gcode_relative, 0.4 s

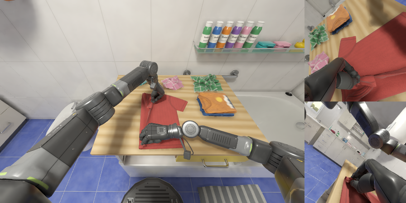R 312 40 853, 0 58 -82, -1 82 58, 0, tips 15 38 124, 22 51 126, 4 49 125, -13 47 122, -28 49 109. L 574 -8 857, -6 37 -93, -13 92 38, 0, tips 15 -42 125, 21 -49 125, 5 -52 126, -12 -47 122, -28 -49 109. Base. Head 0 45. Camera 97 -2 1374, 67 0 -74, 0 -100 0

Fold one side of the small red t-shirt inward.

T1 G91 G1 X-1.0 Y9.5 Z-2.9 A0.0 B0.0 C0.0 S0.3
T2 G91 G1 X0.5 Y12.6 Z-3.9
